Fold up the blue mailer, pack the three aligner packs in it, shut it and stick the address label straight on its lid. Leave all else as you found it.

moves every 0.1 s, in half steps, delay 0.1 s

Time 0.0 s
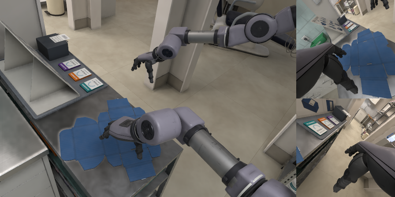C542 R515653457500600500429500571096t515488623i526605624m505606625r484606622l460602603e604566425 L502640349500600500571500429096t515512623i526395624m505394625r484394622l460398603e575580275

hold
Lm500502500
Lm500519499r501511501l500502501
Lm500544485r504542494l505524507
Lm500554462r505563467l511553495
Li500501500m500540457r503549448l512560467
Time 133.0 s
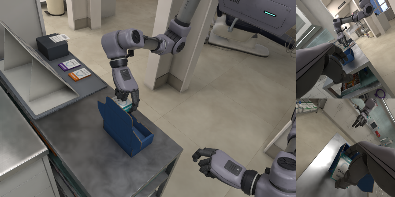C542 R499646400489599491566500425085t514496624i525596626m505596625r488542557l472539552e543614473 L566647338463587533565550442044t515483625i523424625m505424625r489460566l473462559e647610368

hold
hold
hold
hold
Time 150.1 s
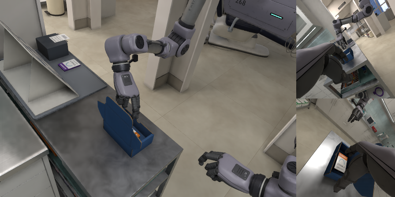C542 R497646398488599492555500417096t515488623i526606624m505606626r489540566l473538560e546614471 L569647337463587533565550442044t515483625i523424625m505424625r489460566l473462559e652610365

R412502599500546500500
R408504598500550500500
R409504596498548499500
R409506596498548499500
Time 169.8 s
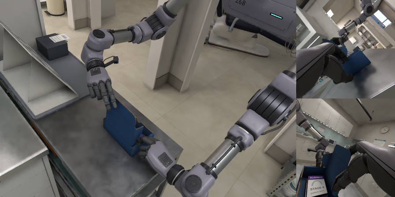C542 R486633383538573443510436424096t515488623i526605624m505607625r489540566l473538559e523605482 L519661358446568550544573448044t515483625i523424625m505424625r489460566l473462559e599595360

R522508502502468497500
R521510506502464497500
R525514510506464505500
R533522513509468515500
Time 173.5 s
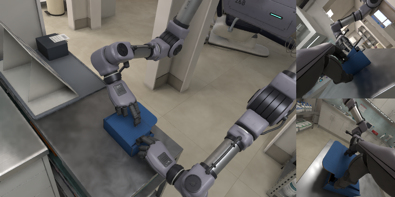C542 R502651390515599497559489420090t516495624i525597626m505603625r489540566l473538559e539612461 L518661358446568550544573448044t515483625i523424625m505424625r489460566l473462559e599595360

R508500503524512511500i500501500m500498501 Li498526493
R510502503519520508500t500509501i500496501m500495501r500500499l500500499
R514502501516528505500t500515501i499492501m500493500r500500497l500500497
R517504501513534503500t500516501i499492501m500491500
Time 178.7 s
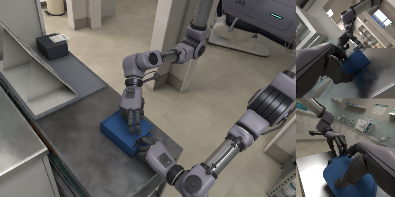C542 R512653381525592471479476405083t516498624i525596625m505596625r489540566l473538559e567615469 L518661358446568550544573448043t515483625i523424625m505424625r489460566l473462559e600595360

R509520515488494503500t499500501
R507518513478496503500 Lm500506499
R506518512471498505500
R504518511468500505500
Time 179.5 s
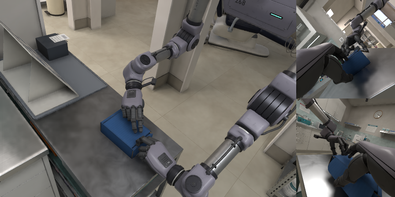C542 R513658384521581446485448416085t518496625i525596625m505596625r489540566l473538559e562614484 L518661358446568550544573448044t515483625i523423625m505424625r489460566l473462559e600595359

R501502498t496503500
Rt496504500
hold
R500492497502500501500t497505500
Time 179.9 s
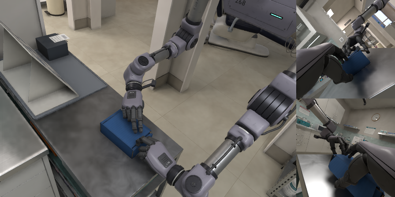C542 R513659384521580444485446417085t515496624i525596625m505596625r489540566l473538559e561614485 L518661358446568550544573448044t515483625i523424625m505424625r489460566l473462559e600595359

R498486496506502499500
R498480493508502499500t497505501
R497478490511502499500 Lm500504500
R494476485515500497500t498505501
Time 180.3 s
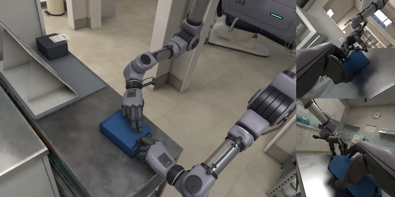C542 R513656383521582447483450415085t514495624i525596625m505596625r489540566l473538559e562614484 L518661358446568550544573448043t515483625i523424625m505424625r489460566l473462559e600595359

R492476481521500496500t498507501
R489476479524500496500
R487478477525500497500t498510502
R491484483517500498500t498511502 Lm500503501
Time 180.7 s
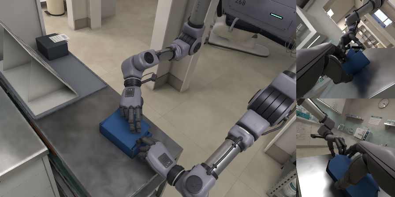C542 R511653381524589460482464409088t514493623i525596625m505596625r489540566l473538559e563615476 L518661358446568550544573448043t515483625i523424625m505424624r489460566l473462559e600595359

R495490491t499512502
Rt499511502
R501498498500500500500t500510501
Rt500510501 Li498526494
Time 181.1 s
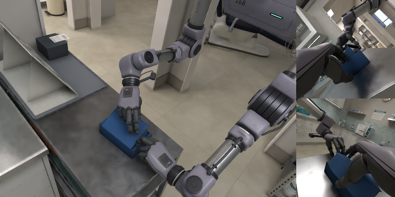C542 R510651379525590465482469407084t514497624i525596625m505596625r489540566l473538559e563615471 L518661358446568550544573448043t515483625i523424625m505424625r489460566l473462559e600595359

R503498500499500502500t501505501i500498500m500499500 Lm500503502
R506496502491496508500t501500500i500495500m500495500 L513532510
R509494507482492516500t501499500i499492500m500492500 L514534511e466458468
R510492510472492519500i499495500m500490500 Le468460470
R505490509466494517500i500495500m500495500 Li498528493
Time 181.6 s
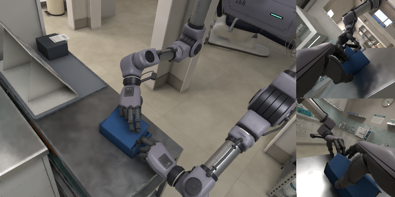C542 R511650379520590461486463408081t515495624i524591625m505591625r489540566l473538559e564615473 L518661357445567550544574448045t515483625i523422626m505423626r489460566l473462559e597592356

R503492510464494513500t499503501i500499500m500499500
R499494507468494508500t499511502i500497500m500498500r500500499l500500499 Lm500505500
R497498500482492501500t499523502i499492500m500493499r500500497l500500498 Li497529492
R496500492498492496500t500534500i499486499m500487497l500500497
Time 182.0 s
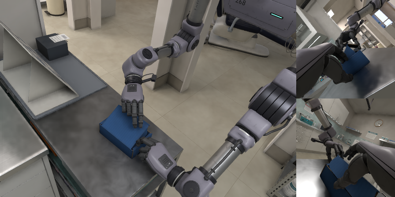C542 R511648380514580442495442418077t517494624i524587625m505586625r489540566l473538559e561614483 L519661357445567550544574448045t515482625i523422626m505423626r489460566l473462559e595588354

R496504479517490491500t500532498i499487499m500488497r500500497 Lm500505500
R494508472533492488500t500533495i499487498m500488497r500500497l500500498
R496508476527494488500m500492499r500501498l500500498 Lm500505500
R501508486516498492500t499530496i499489499m500493500r500501498l500500498 Li497529492
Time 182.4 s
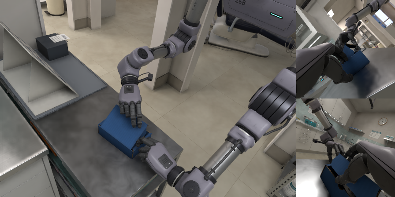C542 R510648378521584450497449414057t518505625i523578625m505575623r489541560l473538556e557615478 L518661357445567550544574449044t515482625i523423626m505424625r489460566l473462559e595588353

Ri499489499m500492500r500501497l500500498
Rt499508498i499491499m500492500l500501498 Li497530491
Rt498500500i500494500m500495501r500501498l500501498
Rt498497501i500498501m500498502 Li497531491
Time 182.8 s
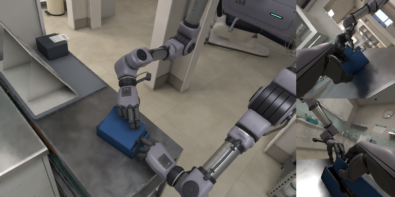C542 R509648376524586455496454411028t517525623i522568624m505567623r488542557l473538554e557615474 L518661357445567550544574449045t515482625i523422626m505423625r489460566l473462559e595588354

Rt499498500r500500501l500501499 Lm500506500
Rt499499500m500501501l500501500
Rt498499500i500501500r500499502l500500501
Rt497498500m500501500r500499502l500500502
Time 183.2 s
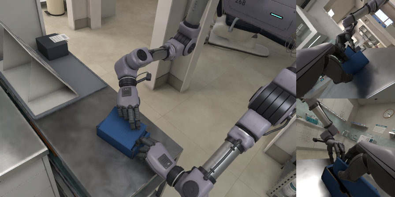C542 R509648376524586455496455411032t518520624i522567625m505566624r488542557l472539552e557615474 L518661357445567550544574449045t515482625i523422626m505423625r489460566l473462559e595588354

Ri500501500r500499503l500499502
Rt497498500i500501500m500501500r500499503l500499503 Li497531490
Rm500501501r500499503
Rt497499500m500501501l500500502 L516534512e514526521
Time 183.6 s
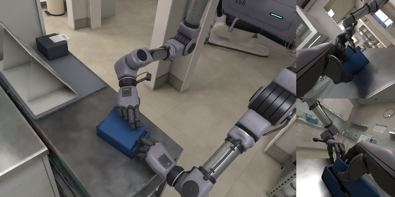C542 R509649376524586455496455411035t518518624i522568625m505567625r488541561l473538555e557615474 L518661357445567550544574449045t515482625i523422626m505423625r489460566l473462559e595588354

R505506504498500503500i500501500r500500502l500500502 L516534512495498491500m500506500e540562552
R506508505495500503500m500501500r500500502 L517530514495492491500e558578571
R506510505495500503500 L516526515493488492500
R505510504493500505500t498499500l500500501 L516524512493486492500
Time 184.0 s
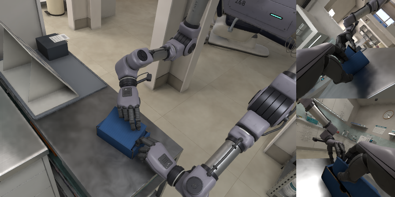C542 R510649377523586454496453412038t517516624i522569625m505569625r489541563l473538557e557615474 L518661357444567549545574450044t515482625i523423625m505424625r489460566l473462559e601597361

R506512505492500507500r500500501 L514522511495484491500
R505514507489500507500 L514520511495480491500i498529492
R503512505489500507500 L514518508495480493500i498528492m500504499
R505512504 L511518506495486493500i498526493
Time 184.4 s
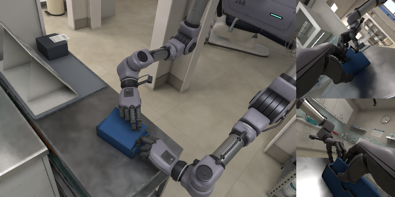C542 R510650377519584449498449414039t517515624i522569625m505569625r489540565l473538558e558615477 L518660358440568542552573456041t515482625i523426624m505426626r489460566l473462559e610606372

R504510501496500502500 L510520503m500502499
L510522500495498493500i498523494
Li498522494
L510522500i498521494m500500499
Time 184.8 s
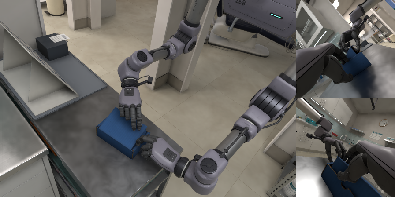C542 R510651378517583447499446416037t518518624i523570625m505570625r489540565l473538558e558615478 L519660359438568538555573459040t515482625i523428625m505426625r489460566l473462559e613608376

R504506498502498497500 Li498521494
R504504501509500492500 Li498520495
R505500504514500488500 Lm500499500
R503496505517500488500 Li498520495
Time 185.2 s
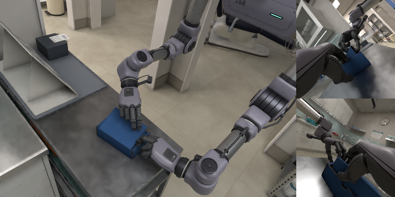C542 R510651378520584449498448414038t517517624i523570625m505570625r489540565l473538558e558615478 L519660359438569538555573459041t515482625i523427625m505426624r489460566l473462559e613608376

R503498505523494490500t499499500 Li498519495
R503502505529488495500t500503500i500503501m500502500r500500501l500500501 Lm500499501
R504508508528484500500t500501500i501507500m500507499
R504510511521486499500t500497500i501510500m500511499 Li498518496
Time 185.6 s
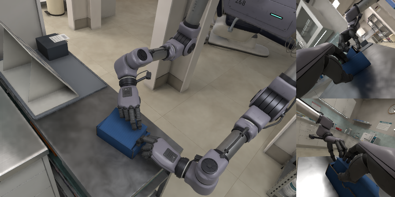C542 R511650379527589464499463407040t515516624i523570625m505572626r489540565l473538559e556615472 L519660359438569538555573459042t515482625i523426625m505425625r489460566l473462559e613608376

R503508510513490500500t500493500i501510500m500514499
R502506504m500511500 Li498518496
Li498517496m500499500
Rm500499501
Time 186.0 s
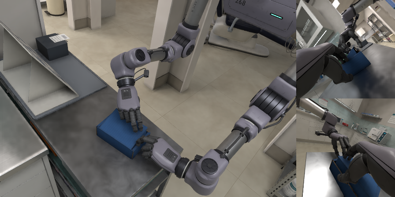C542 R511652381529592475506472404058t515512624i524582625m505587625r489540566l473538559e554615469 L519660358438569538555572459042t515482625i523426625m505424625r489460566l473462559e613608376

Ri500501500m500496501 L502500501500500500500
Rm500496500 Li499517496
Rm500497500 Li499514497
Rm500497500 Li499510498
